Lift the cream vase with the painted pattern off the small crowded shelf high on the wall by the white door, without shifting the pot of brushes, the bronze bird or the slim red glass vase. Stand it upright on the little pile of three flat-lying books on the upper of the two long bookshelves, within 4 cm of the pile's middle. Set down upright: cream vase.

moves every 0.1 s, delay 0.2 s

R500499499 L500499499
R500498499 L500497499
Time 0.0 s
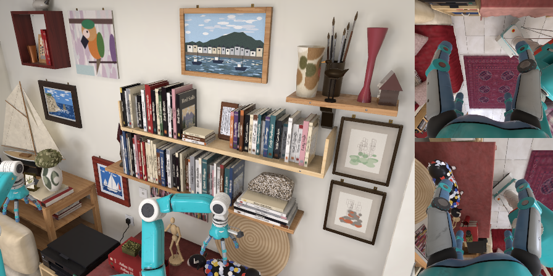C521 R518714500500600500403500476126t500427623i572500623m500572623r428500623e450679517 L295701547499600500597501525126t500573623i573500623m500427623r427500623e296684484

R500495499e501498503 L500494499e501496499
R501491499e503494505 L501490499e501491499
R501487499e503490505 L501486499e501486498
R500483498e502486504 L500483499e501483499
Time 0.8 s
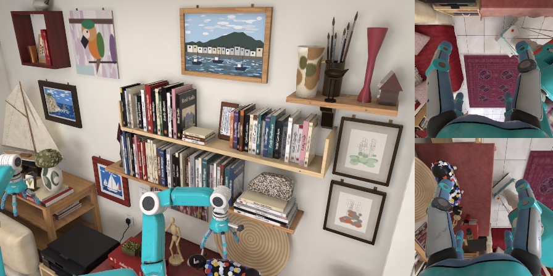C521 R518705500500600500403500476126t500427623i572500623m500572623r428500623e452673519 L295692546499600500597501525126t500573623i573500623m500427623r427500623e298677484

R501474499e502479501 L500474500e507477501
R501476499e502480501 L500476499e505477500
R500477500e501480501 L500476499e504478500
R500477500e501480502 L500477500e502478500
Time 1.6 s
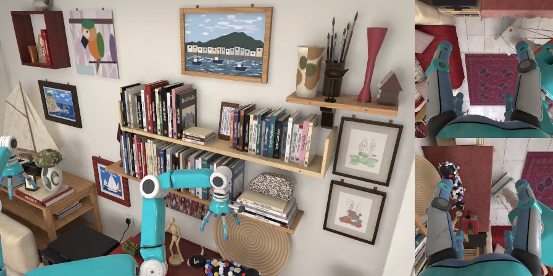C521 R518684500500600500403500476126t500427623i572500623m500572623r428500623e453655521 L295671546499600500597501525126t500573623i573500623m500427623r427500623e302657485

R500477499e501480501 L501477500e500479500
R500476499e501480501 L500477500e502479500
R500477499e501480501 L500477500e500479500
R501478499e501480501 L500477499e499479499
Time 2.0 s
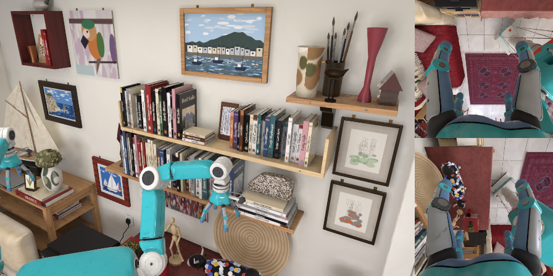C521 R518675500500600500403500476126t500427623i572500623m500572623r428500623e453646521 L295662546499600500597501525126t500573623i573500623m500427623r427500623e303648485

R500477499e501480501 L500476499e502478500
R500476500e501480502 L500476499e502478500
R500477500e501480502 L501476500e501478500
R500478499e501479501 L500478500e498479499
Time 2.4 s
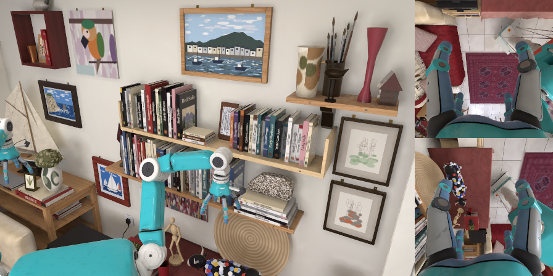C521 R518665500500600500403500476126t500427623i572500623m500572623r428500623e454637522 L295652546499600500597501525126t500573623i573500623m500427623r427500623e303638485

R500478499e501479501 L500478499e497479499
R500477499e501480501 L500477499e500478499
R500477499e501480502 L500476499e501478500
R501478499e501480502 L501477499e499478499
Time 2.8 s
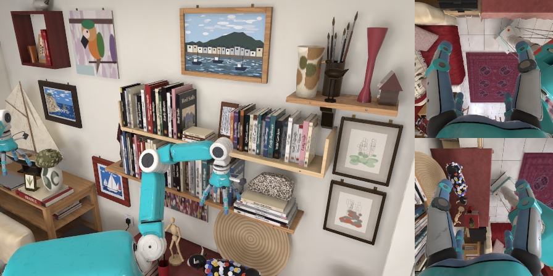C521 R518656500500600500403500476126t500427623i572500623m500572623r428500623e454628522 L295643547499600500597501525126t500573623i573500623m500427623r427500623e303629485

R501478499e501480502 L500478499e499479499
R500477499e501480501 L500477499e501479500
R500477499e501480502 L500476499e501479500
R500479499e501481503 L500479499e495480499
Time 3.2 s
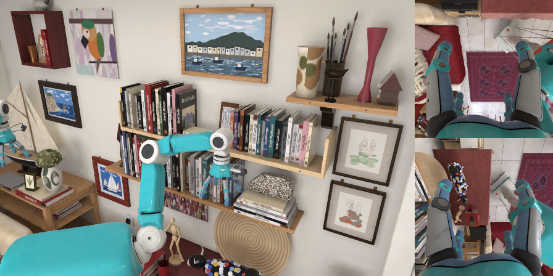C521 R518647500500600500403500476126t500427623i572500623m500572623r428500623e455619523 L295634547499600500597501525126t500573623i573500623m500427623r427500623e303620485

R500482499e501482504 L500482500e491480497
R500486499e501485504 L500486500e493482496
R500491499e501491503 L500491499e498488497
Re501497502 L500495499e500495499
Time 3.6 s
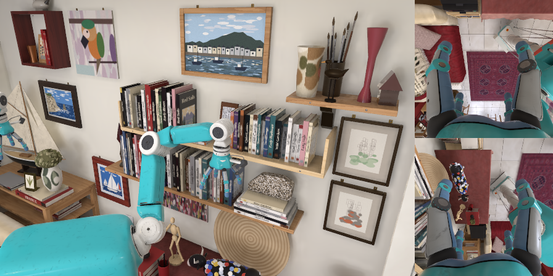C521 R518639500500600500403500476126t500427623i572500623m500572623r428500623e455611524 L295626547499600500597501525126t500573623i573500623m500427623r427500623e302611485

R501498499 L501497499
hold
hold
hold
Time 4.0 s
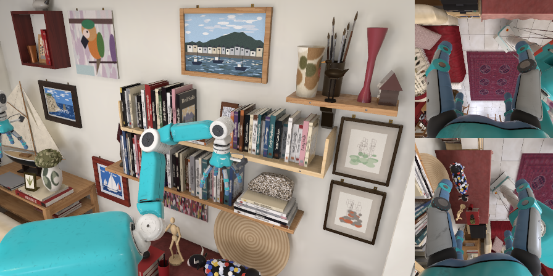C521 R518637500500600500403500476126t500427623i572500623m500572623r428500623e455609525 L295624547499600500597501525126t500573623i573500623m500427623r427500623e301607484

R500498499
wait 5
Ri503500499r497500499
Ri510500495r490500495
Ri517500491r483500491
Ri513500492r487500492
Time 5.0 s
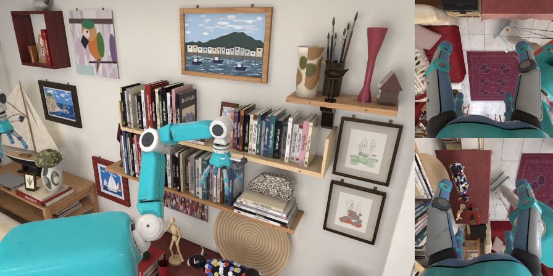C521 R518637500500600500403500476126t500427623i574500623m500572623r426500623e455608525 L295624547499600500597501525126t500573623i573500623m500427623r427500623e301607484

Ri511500492r489500492
Ri508500493r492500493
Ri508500494r492500494
hold
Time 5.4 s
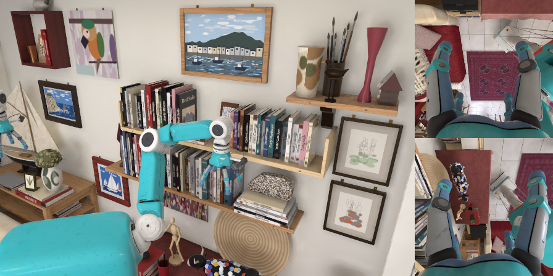C521 R518637500500600500403500476126t500427623i590500614m500572623r410500614e455608525 L295624547499600500597501525126t500573623i573500623m500427623r427500623e301607484

hold
R501499499
R504499497498500499500
R508499494496501497500
R512498491494501494500e501501500
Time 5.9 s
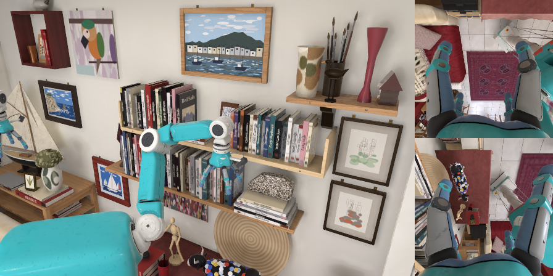C521 R518637500500600500403500476126t500427623i596500608m500572623r404500608e455608525 L295624547499600500597501525126t500573623i573500623m500427623r427500623e301607484

R517497488491501492500e500500499
R521495485488501490500e501500500
R526493483486501488500e503501502
R530490482485501486500e504502502
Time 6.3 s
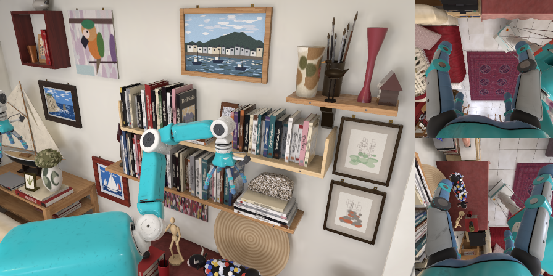C521 R523637496507599491403505477126t500427623i596500609m500572623r404500609e456609526 L295624547499600500597501525126t500573623i573500623m500427623r427500623e301608484

R534486482483500484500e504502502
R537480482481499482500e504502503
R540475484480497480500e504502503
R542469487479495478500e504503503
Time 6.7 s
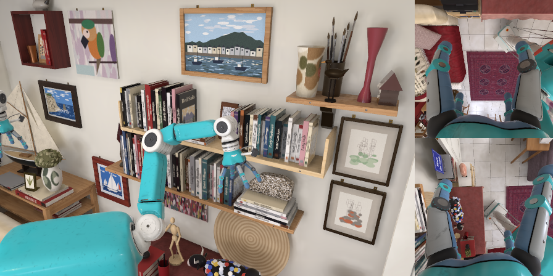C521 R536633488527591469405519475126t500427623i596500609m500572623r404500609e458609526 L295624547499600500597501525126t500573623i573500623m500427623r427500623e301608484

R543464492479493477500e504503503
R543458498479492476500e504503504
R542454506479489475500e505503504
R540451515479487475500e504504503
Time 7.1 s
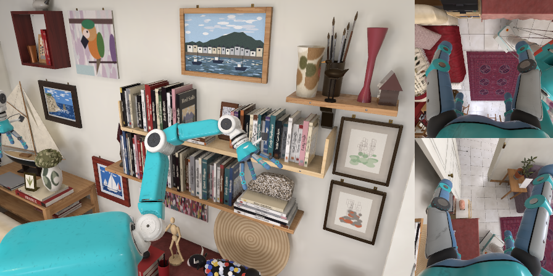C521 R555620483555566448416538461126t500427623i596500609m500572623r404500609e460610527 L295624547499600500597501525126t500573623i573500623m500427623r427500623e301608484

R537450524480485475500e505504503
R533451533481482476500e505503503
R529453540481480477500e504503503
R523457546482479479500e505503503
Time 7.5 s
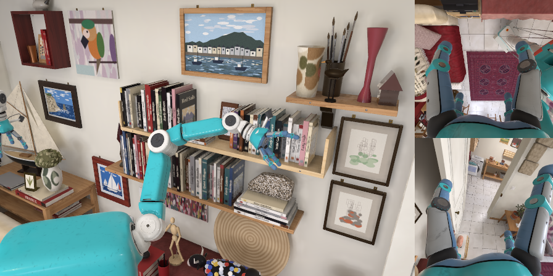C521 R573598489581524447443549434126t500427623i596500609m500572623r404500609e463611528 L295624547499600500597501525126t500573623i573500623m500427623r427500623e301608484

R517462552483478480500e505503503
R512467555484477482500
R506474556485477485500
R501479554486478486500
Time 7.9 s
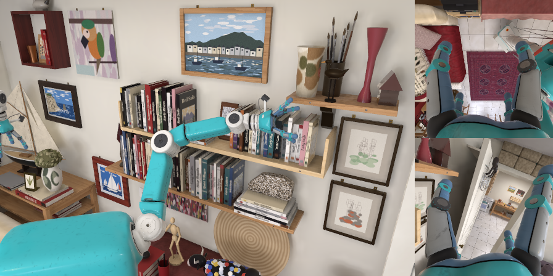C521 R583579509595484473481540410126t500427623i596500609m500572623r404500609e465613529 L295624547499600500597501525126t500573623i573500623m500427623r427500623e301607484

R498484552488478488500e505503502
R495489548489479491500e504502501
R493493543490481492500e503501501
R491496537492483493500e503501501
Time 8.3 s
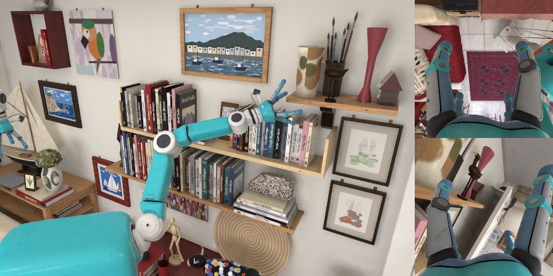C521 R584569534592462510519520404126t500427623i596500609m500572623r404500609e467614530 L295624547499600500597501525126t500573623i573500623m500427623r427500623e301607484

R491498531493486495500e503501501
R493499524494489497500e502501500
R495500517496492498500
R496500510497494498500
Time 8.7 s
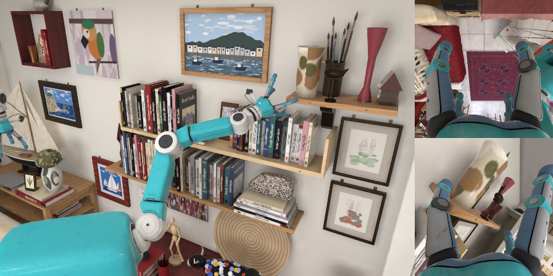C521 R580568552582456537543505410126t500427623i596500609m500572623r404500609e468614531 L295624547499600500597501525126t500573623i573500623m500427623r427500623e301607484

R498499504
R500499500
hold
hold
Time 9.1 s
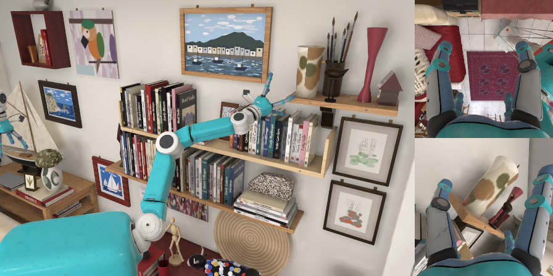C521 R578568558577456546551500414126t500427623i596500609m500572623r404500609e469614531 L295624547499600500597501525126t500573623i573500623m500427623r427500623e301607484

hold
hold
R501497497
hold
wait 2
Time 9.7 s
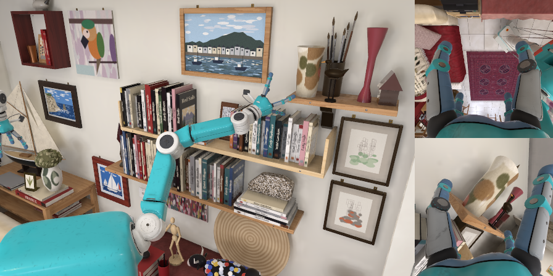C521 R579568558577456546551500414126t500427623i596500609m500572623r404500609e469614530 L295624547499600500597501525126t500573623i573500623m500427623r427500623e301607484

hold
Re503510510
R500499498e508522519
R501500499e512527522
Re515529520
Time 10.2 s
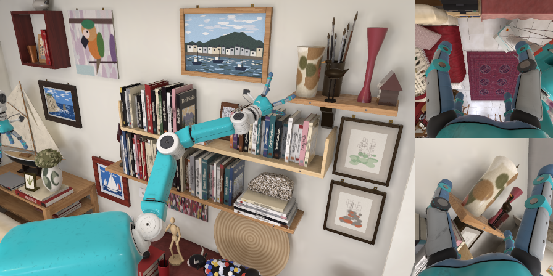C521 R578567557577456546551500414126t500427623i596500609m500572623r404500609e470616532 L295624546499600500597501525126t500573623i573500623m500427623r427500623e301607484

R501499498e518530518
Re521531515
Re523531512
R501498498501500501500e525530508
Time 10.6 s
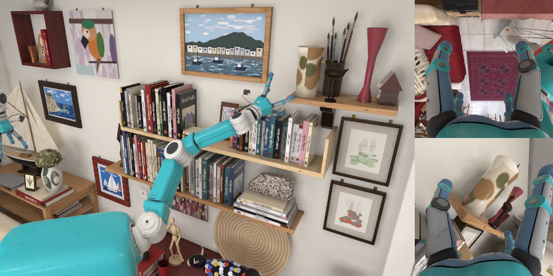C521 R579568558577456546551499414126t500427623i596500609m500572623r404500609e476628540 L295624547499600500597501525126t500573623i573500623m500427623r427500623e301608484

Re526530505
Re529530501
Re532529496
R500499498e530527493
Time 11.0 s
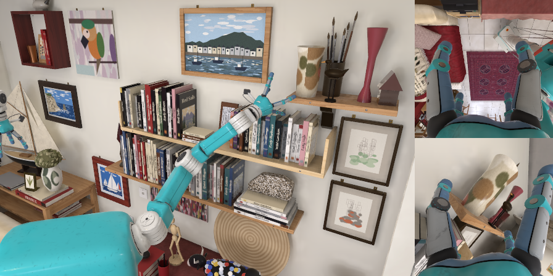C521 R579568558577456546551500414126t500427623i596500609m500572623r404500609e486640544 L295624547499600500597501525126t500573623i573500623m500427623r427500623e301607484

Re522518493
hold
hold
hold
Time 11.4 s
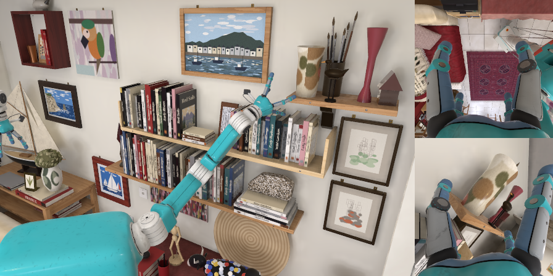C521 R579568557577456546551500414126t500427623i596500609m500572623r404500609e498651542 L295624547499600500597501525126t500573623i573500623m500427623r427500623e301607484

hold
R507499501
R513499505499500501500
R519499507
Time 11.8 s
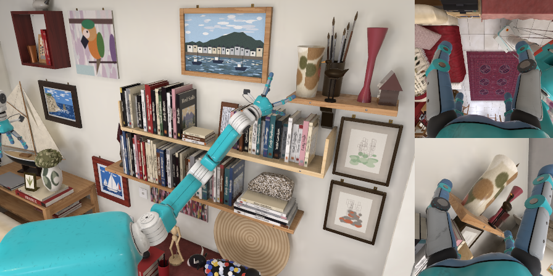C521 R579568558577456546552500414126t500427623i596500609m500572623r404500609e498651541 L295624547499600500597501525126t500573623i573500623m500427623r427500623e301607484

R523498509499501501500
R526499512499500501500
R528499513499500502500
R527499512
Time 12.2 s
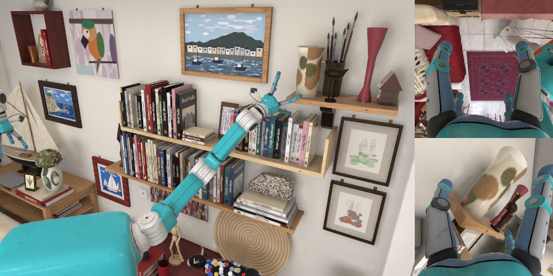C521 R587568562578458546551500414126t500427623i596500609m500572623r404500609e501648538 L295624547499600500597501525126t500573623i573500623m500427623r427500623e301607484

R524498510499500502500
R520499509
R517499507500500501500
R514498505
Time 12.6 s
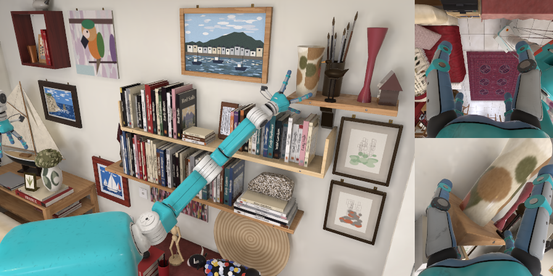C521 R598568567579461547551500414126t500427623i596500609m500572623r404500609e506640530 L295624547499600500597501525126t500573623i573500623m500427623r427500623e301607484

R511499504499500501500
R508501501
R503500500e505489480
R501498501e503492486
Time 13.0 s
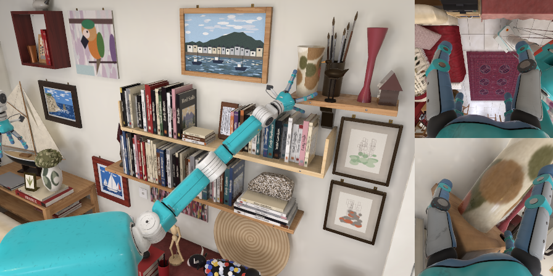C521 R604568570580462547551500414126t500427623i596500609m500572623r404500609e509631519 L295624547499600500597501525126t500573623i573500623m500427623r427500623e301607484

Re501496494
hold
R500499499
Rt500505500m500498499
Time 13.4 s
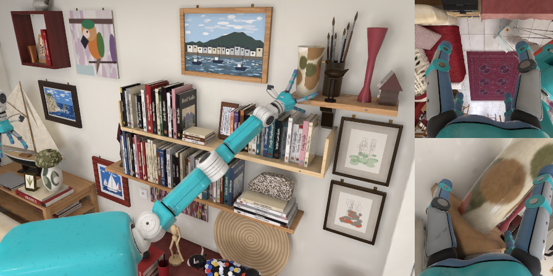C521 R604568570579462547551500414126t500427623i596500609m500572623r404500609e511628513 L295624547499600500597501525126t500573623i573500623m500427623r427500623e301607484

Rt500511503m500489503
Rt500532506m500478505
Rt500534504m500478504
Rt500526501m500477502
Rt500515498m500477500
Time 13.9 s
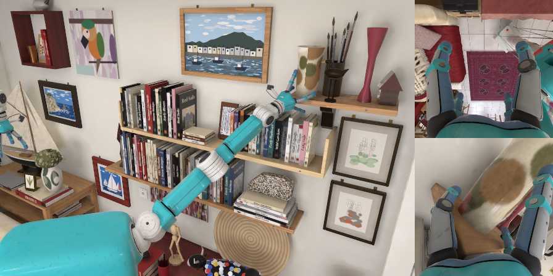C521 R604568570580462548551500414096t500449628i596500609m500558627r404500609e511628513 L295624547499600500597501525126t500573623i573500623m500427623r427500623e301607484

Rt500514496m500478498
Rt500518495m500478498
Rt500523491m500478497
Rt500527489m500478497
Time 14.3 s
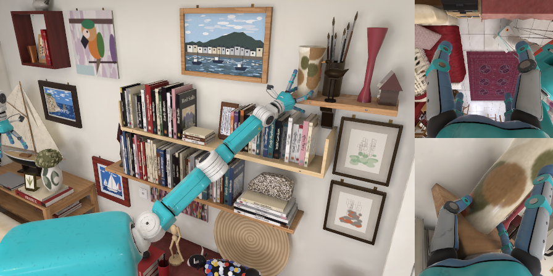C521 R604568570580462547551500414067t500464628i596500609m500544628r404500609e511628513 L295624547499600500597501525126t500573623i573500623m500427623r427500623e301607484

Rt500529487
Rt500523485
Rt500503497m500490497
Rt500482509m500489497
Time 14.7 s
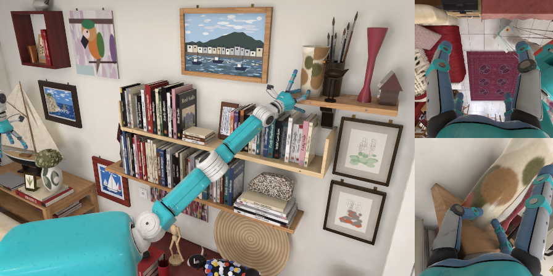C521 R604568570580462547551500414022t500493616i596500609m500528626r404500609e511628513 L295624547499600500597501525126t500573623i573500623m500427623r427500623e301607484

R499498497500501501500t500463514m500488496e496505512
R495498494500500500500t500466511m500488496e489516532
R486499492t500492503m500492497
R479500489500499499500t500509499m500495498
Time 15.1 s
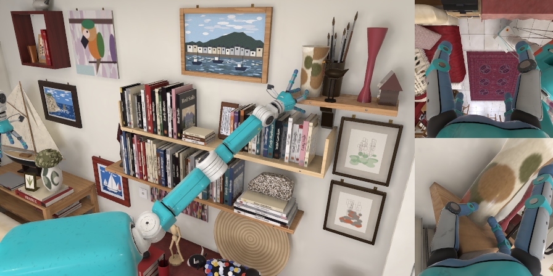C521 R604568569580463547550500414033t500471624i596500609m500517623r404500609e510629515 L295624546499600500597501525126t500573623i573500623m500427623r427500623e301607484

R472499484t500513497
R467498479t500508498
R459499480501499500500
R452500484502496500500
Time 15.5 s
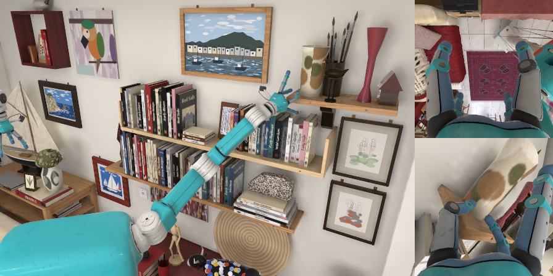C521 R594568564579462548551499414024t500474624i596500609m500511620r404500609e503639532 L295624547499600500597501525126t500573623i573500623m500427623r427500623e301607484

R448501488504493501500
R448501489505489501500
R448501490506487502500
R448502490507485502500
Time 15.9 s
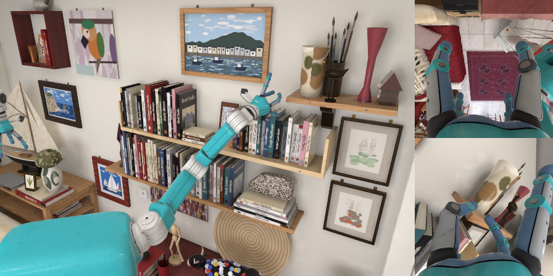C521 R573569559575461553558503419021t500476624i596500609m500511620r404500609e492646544 L295624547499600500597501525126t500573623i573500623m500427623r427500623e301607484

R448504494507484503500
R449505501506484503500
R451507509505485503500
R453510516505485503500
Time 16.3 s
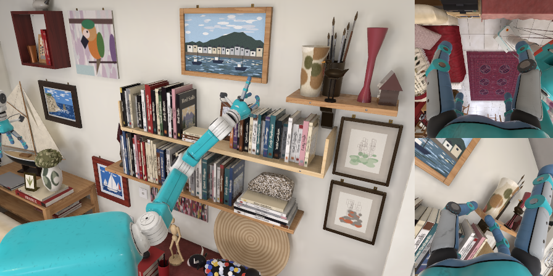C521 R550571556563457565575512435021t500476624i596500609m500511620r404500609e479647550 L295624547499600500597501525126t500573623i573500623m500427623r427500623e301607484

R455513522505485503500
R458514525504486503500
R459515527504486504500
R460515528504486504500
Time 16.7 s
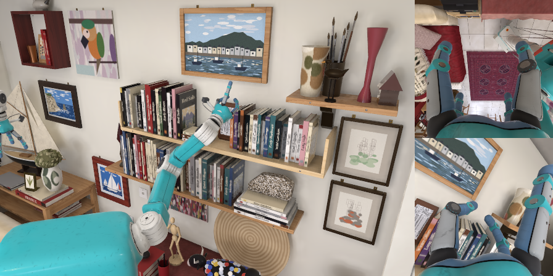C521 R529576564550455574587520454021t500476624i596500609m500511620r404500609e464651554 L295624547499600500597501525126t500573623i573500623m500427623r427500623e301607484

R460517528503486504500
R460518527502485504500
R460520525502485505500
R460522523501485506500
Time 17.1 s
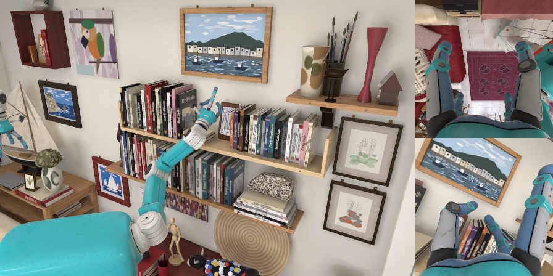C521 R511584577536453581593527475021t500476624i596500609m500511620r404500609e449659557 L295624547499600500597501525126t500573623i573500623m500427623r427500623e301607484

R460524521500485506500
R461526520498485506500
R462528520496485507500
R463530520494485507500
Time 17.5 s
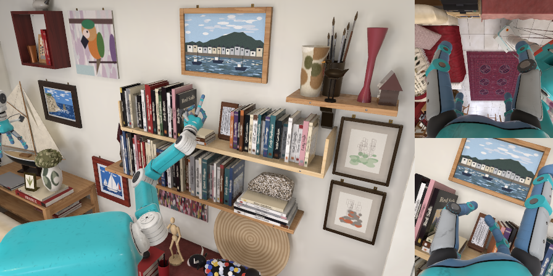C521 R493594587521455587594535496021t500476624i596500609m500511620r404500609e435668555 L295624547499600500597501525126t500573623i573500623m500427623r427500623e301607484

R464532519493486506500
R466533517493487506500
R468535517492486506500
R469536517491486506500e486521491
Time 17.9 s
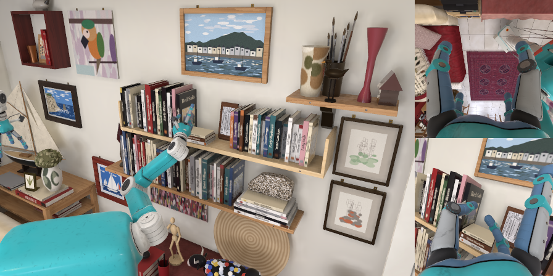C521 R476608596505464593589544512021t500476624i596500609m500511620r404500609e423676551 L295624547499600500597501525126t500573623i573500623m500427623r427500623e301607484

R471538516490487505500e493526493
R473541515490487504500e501532495
R475542514489487504500e500530494
R477543513489488503500e504529494
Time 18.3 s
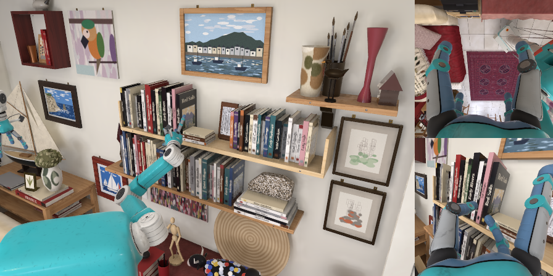C521 R463625604489477597581554522021t500476624i596500609m500511620r404500609e417686547 L295624547499600500597501525126t500573623i573500623m500427623r427500623e301607484

R479544511488489502500e505529494
R481545510488489501500
R484542509488490501500e504523493
R487539508489492500500e509524494
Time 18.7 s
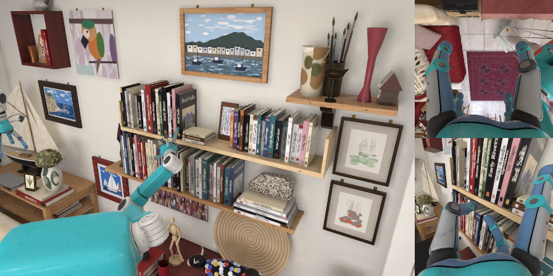C521 R452645610473493596575561526021t500476624i596500609m500511620r404500609e418699545 L295624547499600500597501525126t500573623i573500623m500427623r427500623e301608484

R491533506491493499500e508520495
R493529504492494499500
R494523503493496499500
R496519502495497500500
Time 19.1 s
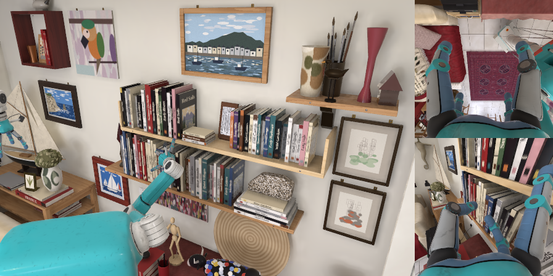C521 R447662613461507592572565525021t500476624i596500609m500511620r404500609e421708542 L295624547499600500597501525126t500573623i573500623m500427623r427500623e301607484

R497512500497498500500
R499504499
R500499499
hold
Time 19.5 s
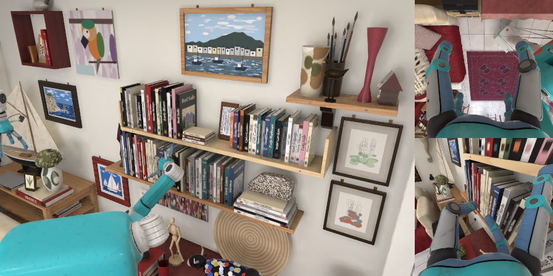C521 R445670614458513590571566523021t500476624i596500609m500511620r404500609e421711540 L295624547499600500597501525126t500573623i573500623m500427623r427500623e301607484

hold
hold
Rm500501500
Rt500492502i496500503m500510504r504500503
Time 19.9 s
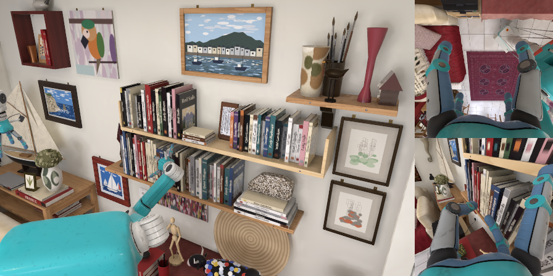C521 R445670615458514590571566523021t500476624i596500609m500511620r404500609e421711540 L295624547499600500597501525126t500573623i573500623m500427623r427500623e301607484

Rt500476504i489500508m500531508r511500508
Rt500462502i482500512m500550505r518500512
Rt500464498i481500511m500551499r519500511
Rt500474495
